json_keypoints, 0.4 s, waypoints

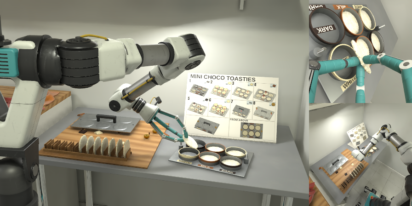R 461 -477 848, -12 -83 -54, -89 -15 42, 3, tips 0 -7 199, 9 5 200, -5 3 199. Base. Camera -795 -474 1421, 94 9 -32, 10 -100 1
{"arm": {"points": [475.1, -377.5, 912.8, 470.8, -475.6, 842.8, 450.5, -478.9, 852.4], "thumb": [0.0, -6.6, 199.1], "index": [9.1, 5.3, 200.0], "middle": [-5.3, 2.8, 199.3]}, "base": [0.0, 0.0, 0.000]}

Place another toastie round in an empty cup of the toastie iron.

{"arm": {"points": [474.2, -377.0, 903.4, 469.4, -476.5, 835.7, 451.5, -479.4, 844.3], "thumb": [0.0, -2.9, 197.9], "index": [-0.9, -0.7, 196.1], "middle": [1.4, 1.8, 197.2]}, "base": [0.1, 0.4, 0.000]}
